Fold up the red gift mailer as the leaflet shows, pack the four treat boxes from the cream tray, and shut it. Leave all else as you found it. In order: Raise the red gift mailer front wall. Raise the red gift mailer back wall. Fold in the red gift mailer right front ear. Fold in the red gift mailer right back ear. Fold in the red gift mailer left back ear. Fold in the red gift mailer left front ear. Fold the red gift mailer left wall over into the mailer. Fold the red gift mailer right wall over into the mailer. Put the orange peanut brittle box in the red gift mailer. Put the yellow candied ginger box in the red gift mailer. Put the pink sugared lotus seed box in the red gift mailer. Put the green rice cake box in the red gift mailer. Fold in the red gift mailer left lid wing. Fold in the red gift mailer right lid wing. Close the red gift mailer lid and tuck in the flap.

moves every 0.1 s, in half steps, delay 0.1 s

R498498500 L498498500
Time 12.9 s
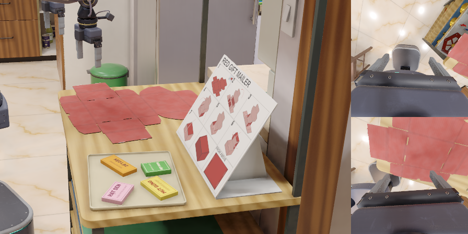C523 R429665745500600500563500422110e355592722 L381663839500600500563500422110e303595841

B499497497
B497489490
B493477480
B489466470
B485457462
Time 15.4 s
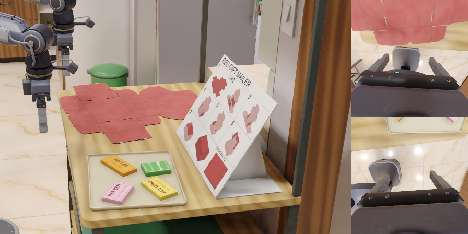C523 R416665614500600500523500403110e339592625 L413664719500600500523500403110e344595754

R587528595502494494460 L550542622502492490460
R585526593502494492500 L550540620502492490460
R583526591502494492500 L548538616504492490460
R581526589502494492500 L546538616504494490470
R583526591502494492460 L548540616502494490500
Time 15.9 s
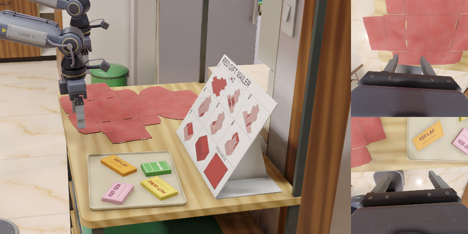C523 R439673638506600502528501404097e357595627 L427675750508600503529501404053e347597763

R583526591502494490460 L548540616502492490500
R583526589502494490468 L546540614504492490500
R583526589502496492500 L546540614504492488500
R585526591502496492500 L544546608502492490500
R585528591502494492500 L539552593502494492500
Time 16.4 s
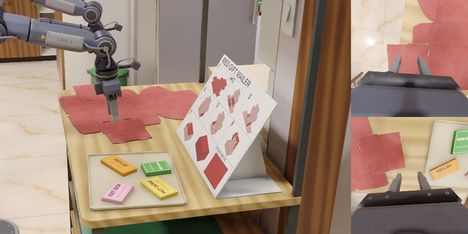C523 R461681662512599504532500405044e378604636 L440686781517598506536500407045e354604772

R583526589502494492500 L526562557
R579526585502494490500 L513564522502498496500
R575534579502494490500 L504542504
R566542568502496492500 L500514500
R542550544502498496500
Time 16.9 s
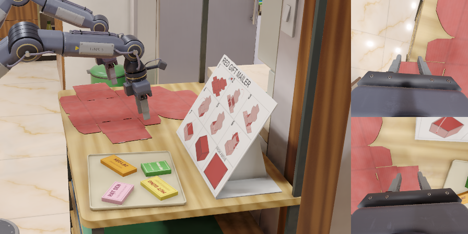C523 R483689684518598507538500407044e397620652 L445700791519598508538500408045e362612777

R519550517
R508536500
R502522498
R500508500
hold
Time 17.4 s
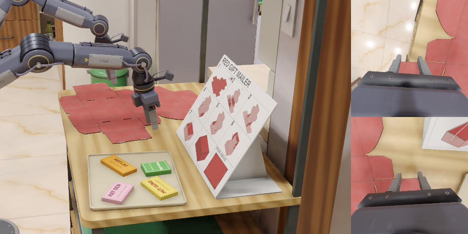C523 R488700688519598508538500408044e403630658 L446700791520598508538500408045e362612777

hold
hold
L498498498
R496496498 L496496498
hold
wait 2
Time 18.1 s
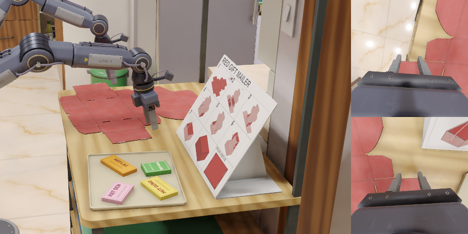C523 R487699688519598508538500408044e403629657 L445699791520598508538500408045e362612777

R498514500 L498512498
R496526500 L498524498
R494524498 L496524498
R490512496 L492514498500502500500
R474502489502504498500 L490504498500506500500
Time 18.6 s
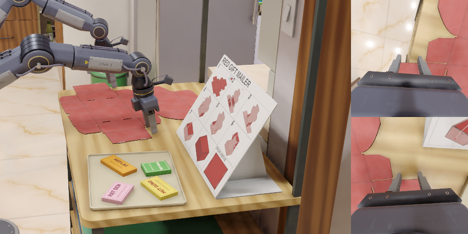C523 R487703688519598508538500408044e403630657 L445703791519598508538500408045e363613777

R461498483500508498500 L492500496500508500500
R453498480500510500500 L492498496500510500500
R455500484500510500500 L492498498500510500500
R458500486500510500500 L490498498500510500500
R458498488500508502500 L490498498500508500500
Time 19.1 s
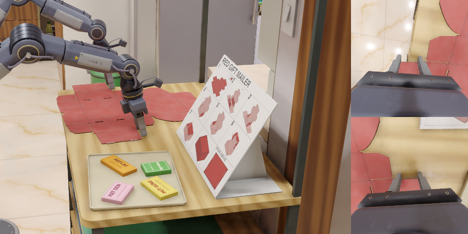C523 R478704685520598507532500405044e397620652 L443704790520598507531500405045e361612778

R462498489500508502500 L492498498500508500500
R468498489500506500500 L494498498500506500500
R472498491500506500500 L494500498500506500500
R476492495 L496494498500504500540
R486460499498500500500 L500460496500500500540
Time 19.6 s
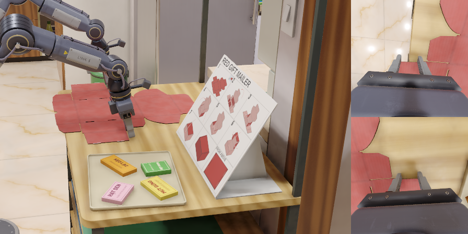C523 R469704682521598506525500403044e392614650 L442704789520598505525500403045e360611779

R486428505496492498500 L506428490498492500540
R455436520490470492500 L511434472496468502540
R419468535482448487500 L514460452492444506540
R400492542479438485500 L516482439492434506533
R396500542479436483500 L516492439492432506500
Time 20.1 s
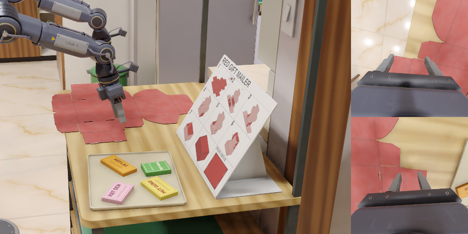C523 R459693686525597503543492410044e382604649 L444692784517598506544498410092e360609774

R398504540479436483500 L514496440492434504500
R396506542479434485500e452474492 L514498440492434504500
R394506544479434485500e456478492 L514498440492432506500
R396504542479436485500 L514498440492432506500
R396504544479436483500 L514496438492434504500
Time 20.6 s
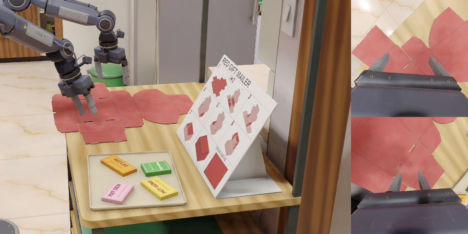C523 R432694697538592503583468454044e367595647 L448691768508599506588496454110e368613761

R396506542479436483500 L514498440492434504500
R398514542479436485500 L514504440490432504500
R413524539480442487500 L512514444492438504500
R451538528488462492500 L507532462494458504500
R487550516494484496500 L505546480496478502500
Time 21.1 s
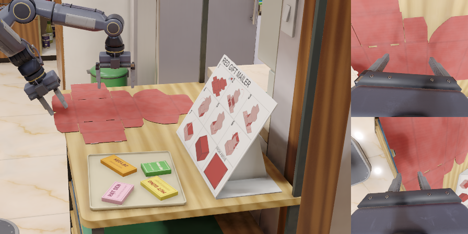C523 R406697708548587511586451513044e358592649 L452692752501600501599499513110e374620751

R506542506 L502540494498490500500
R504524502500500500500 L498522496
R500508500 L496506498
hold
hold
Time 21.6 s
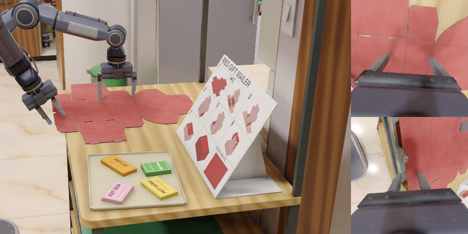C523 R405706710548587512584450521044e363593657 L453700749500600500597500524110e377623750

hold
hold
hold
R500500500
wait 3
R506500502 L498514498
R512500502 L496528498502498500500
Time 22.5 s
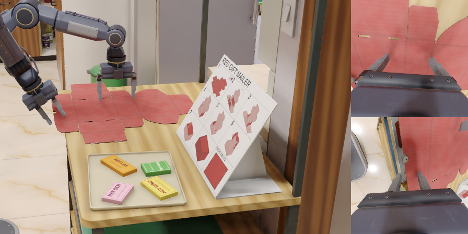C523 R406706710548587512584450521044e363593657 L453700749500600500597500523110e376623750

R514500503500498500500 L496530498
R512496500 L496520500
R510480500498500504500
R508460502498500510500 L496516500
R514446505497500514500
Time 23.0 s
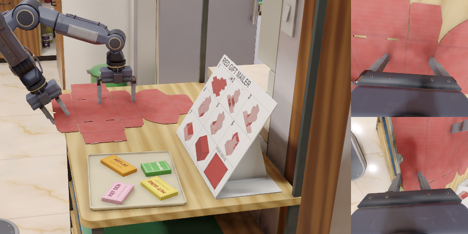C523 R409705711547587512585451521044e364594656 L453704749500600500597500524110e377624749

R526442507497500514500
R540444513497500514500
R549450516497500514500
R559460518498500510500
R563472518
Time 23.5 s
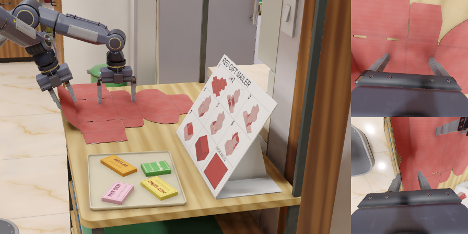C523 R416691713534594509591465523044e365595649 L453704749500600500597500525110e377625749

R567486518
R567500516
R563520516
R556530514
R534522507
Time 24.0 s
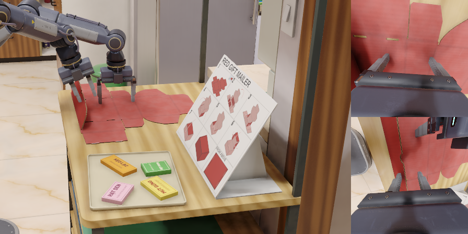C523 R433689717532594508591467523044e375600654 L453704749500600500597500525110e377624749

R508508500500500500476
R472498493498500512500
R441498484493500526500
R427508481488500542500
R429514483486500550500
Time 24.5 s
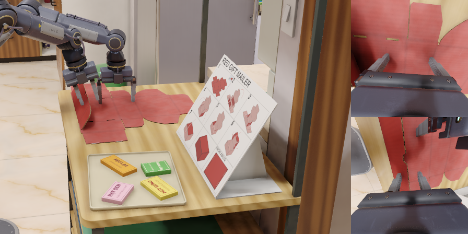C523 R431691717524597506594476524041e377601654 L453704749500600500597500525110e377624749

R454512490491500534500
R480504495497500514500
hold
hold
hold
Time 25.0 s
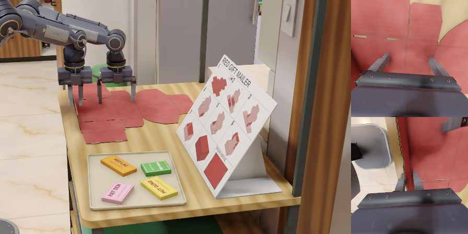C523 R421694714500600501597500524020e381604654 L453704749500600500597500525110e377624749

hold
R500498500500498500480 L496462500500500500490
R502500500 L496410502496498502500
L488386514480488505500
R496494500 L477404527464478513500
R490474498498500508500 L473434537453472518500
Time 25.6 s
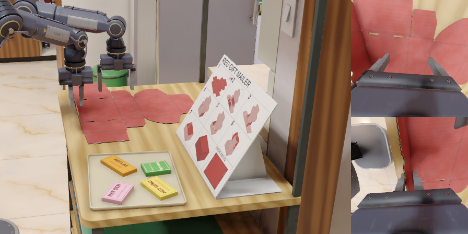C523 R422694714500600501597500525020e381604654 L452689750498600494596504528100e375621752

R482454495495500516500 L471450539449470520500
R474444493495500518500 L469460539449470522500
R468442493495500518500 L469462537449470522500
R462444491495500516500 L469462535449470520500
R458446490495500516500 L469462537449468520500
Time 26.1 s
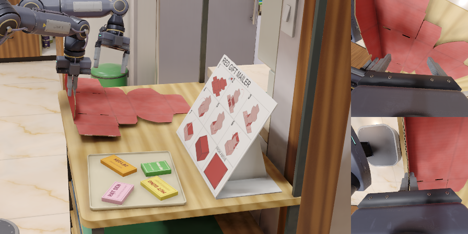C523 R417683713488599497596512525003e380603653 L445676760488586451582536544100e375625772

R456446488495500514500 L469462535451470520500
R458450488495500514500 L469464535451470520500
R472468493 L469464535449470520500
L471472535451472518500
R498498498 L471494537453472518500
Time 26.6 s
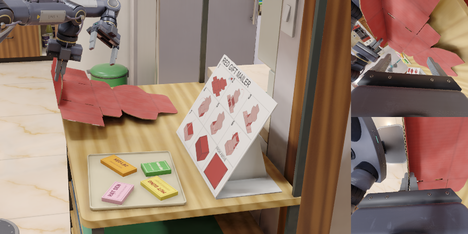C523 R407670711477597494594524524003e375600651 L437666769494553416560569540100e368627790

L473522535457474516500
L483554525474484511500
R498500498 L492580514490494504500
L496590508
L496586508500500500500
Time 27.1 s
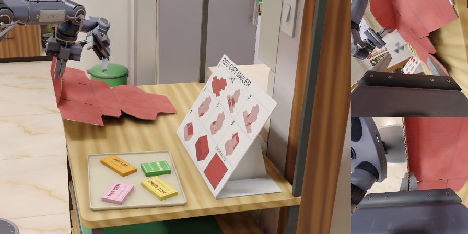C523 R407670711477597494594524524003e375600651 L432675777506526404545585526100e363631801

L496554504
hold
hold
hold
hold
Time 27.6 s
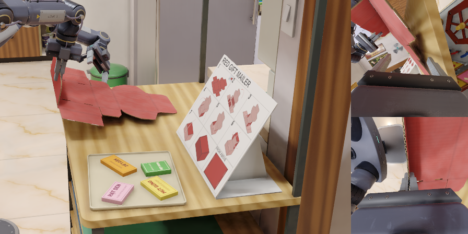C523 R407670710477597494594524524003e375600651 L432687778506526404545586526100e365637803

hold
hold
R498500498
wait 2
R498498498500500502500
hold
L503500482
L510500452
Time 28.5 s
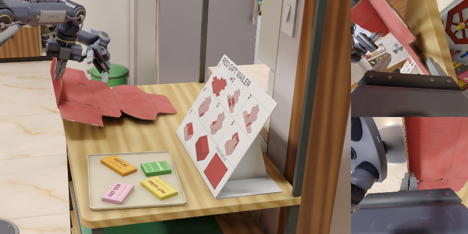C523 R407670710476597494594524524003e376600651 L432687778506526404545586526100e365637803

L517498429
L519496421
L517498425
L517498427
L514496440498500500460
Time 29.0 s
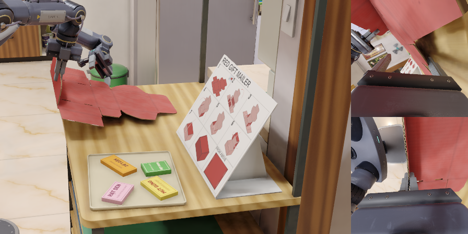C523 R407670710476597494594524524003e376600651 L436687762506526404545586526100e367633797

L509490470494500498460
L504488492490500498460
L502488500488500498460
L502488500488500498460
L504486500488500498460
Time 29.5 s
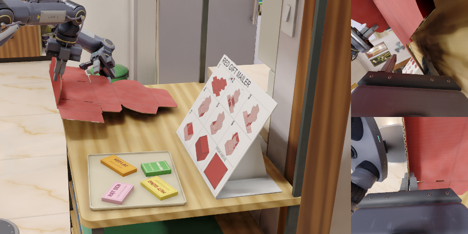C523 R407670710476597494594525525003e376600651 L439686755507521402546586521063e369634795

L504486502490500498460
L504488502490500498463
L504490502492500498500
L502496502496500498500
R498502496500500502500 L504500504502498488500
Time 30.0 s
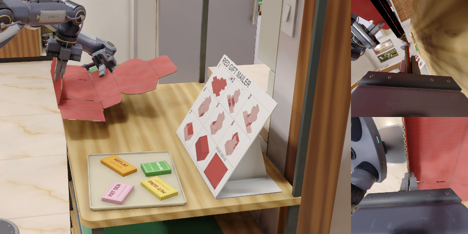C523 R408670711477597495594523524003e375600651 L440683755506511401547587512003e370638797

R506508498500500500500 L510498506507498474500
R514516501500500498500 L514498507511498460500
R520524503502500496500 L518502509514498452500
R524534503502500492500 L520506509514498446500
R526540503502500490500 L520512509516498443500
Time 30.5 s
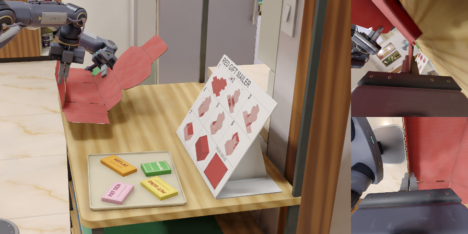C523 R411674712481598495595520524003e377601652 L443683756509514401566573516003e370638797

R526544505502500490500 L518516509516498443500
R526548505504500488500 L516522509516498443500
R524548505505500486500 L514526507514498444500
R520544503504500488500 L508526504514498448500
R516538503504500490500 L504524504512500454500
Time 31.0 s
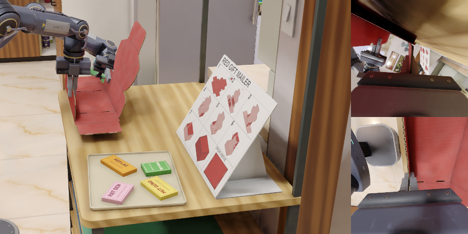C523 R419686713493600498596507525003e380603653 L447687757518520404592532523003e369638799

R512530500502500492500 L502520502509500462500
R506520500502500494500 L500514502507500472500
R500510500 L496508502505500482500
R498504498502502498519 L496502500502500488500
R498502498500502500500 L496500500
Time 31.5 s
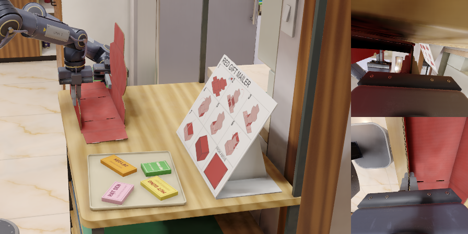C523 R422693714500600500597500526003e381604654 L448692757524522405597503525003e368639801

hold
hold
hold
hold
hold
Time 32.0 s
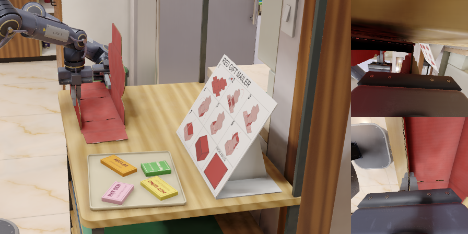C523 R422693714500600501597499525003e381604654 L448692757524522405597501525003e367638801

hold
hold
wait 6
L498498496
hold
hold
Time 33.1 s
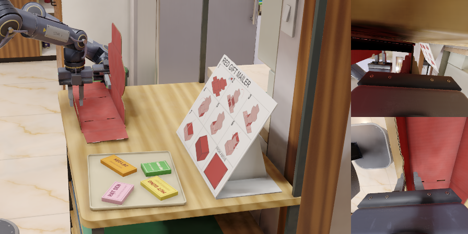C523 R422694714500600500597500525022e381604654 L448692757524521405597501525003e367639801

hold
R492456490500498500500 L498500498
R483418479500500500478 L498502498
R466428455500518500500 L498502500
R452464432500540500500 L498504500
R447496418500554500500
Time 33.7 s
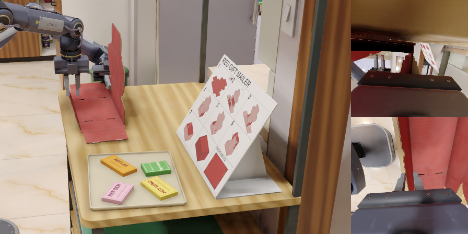C523 R418682709500600500598500521022e374599649 L448693757524521405597501525003e368639801

R451516420500558500500
R471542429500560502500
R492566440500560502500
R514578452500558502500
R531576463500554500500
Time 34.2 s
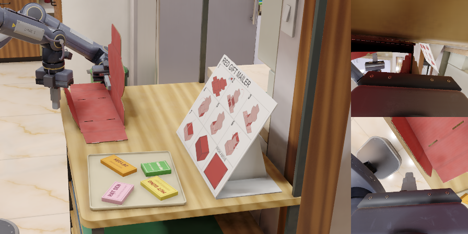C523 R409690690500600501595500468000e362594639 L448693757524521405597501525003e368639801

R555556482498546500500
R576528501498536500500
R582510509500536500500
R572502513500542498500
R563498526500546498500
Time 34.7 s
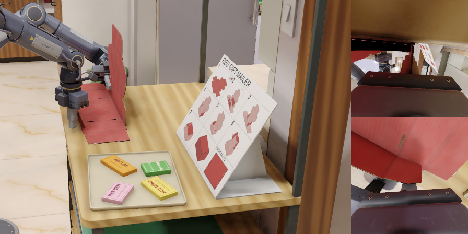C523 R425702687499600500574500432000e374600645 L448694757525522406597501526003e367639801

R555498542500546498500
R542498556500548498500
R524496565500546500500
R502492568500536500500
R482488565500524498500
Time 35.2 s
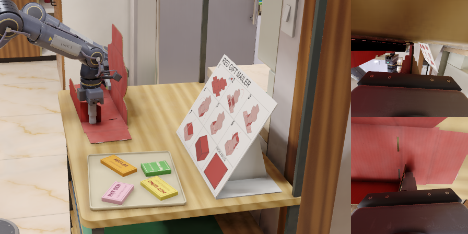C523 R438702698500600500538500407000e383605657 L448693757525521405597501526003e367639801

R462486561502512498500
R446486548502504500500
R435486534
R435488520
R458492508
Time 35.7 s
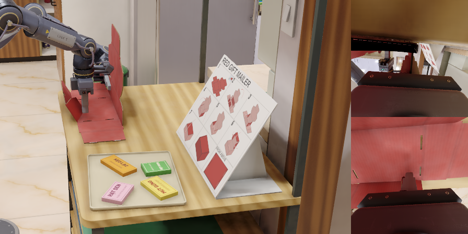C523 R428699713500600500527500404000e378603663 L447693757524521405597501524003e368639801

R490498500e502500494
R543508482e528518495
R584514459e546532492
R589514431508500502500
R569508414518500505500
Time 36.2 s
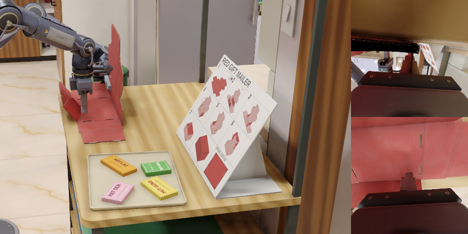C523 R431699710500600500527500404000e381604662 L448693757524521405597501525003e368639801

R559494408534500507500
R557484420546500512500
R562480438554500514500
R565482460555500516500
R569484484555500516500
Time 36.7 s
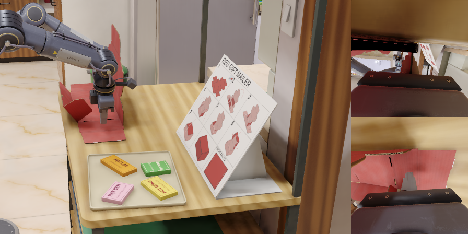C523 R449698689491594532525533409000e388612640 L448693757524521405597501525003e368639801

R574486503556500514500
R576488515556500514500
R569490527554500514500
R534494551538500511500
R497498572520500507500
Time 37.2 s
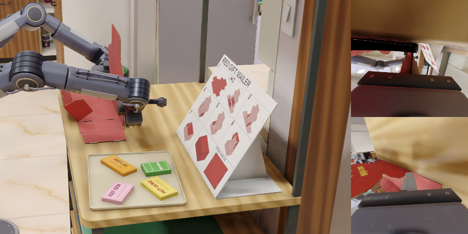C523 R469694690480565573518576437000e405638633 L448693757524521405597501525003e368639801

R462498549508500502500
R442500504
R430498489502504496500
R428498503498508492500
R437498520486512488500
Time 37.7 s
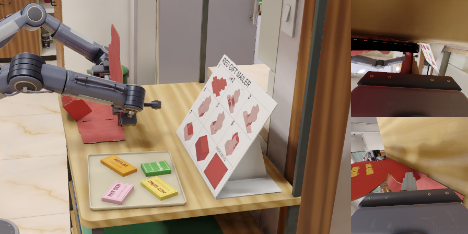C523 R460694697480557580516582445000e401634628 L447693757523521405597501524003e368639801

R449498530473514481500
R459500539463514475500
R468500543459514473500
R480498545459514469500
R492498546459514467500
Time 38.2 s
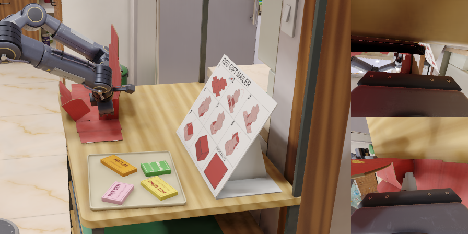C523 R448695705502577564521562425000e387612633 L447693757523521405597501524003e368640801

R500498548461512465500
R510496548465510467500
R526496549475506475500
R536496547487504486500
R527498529
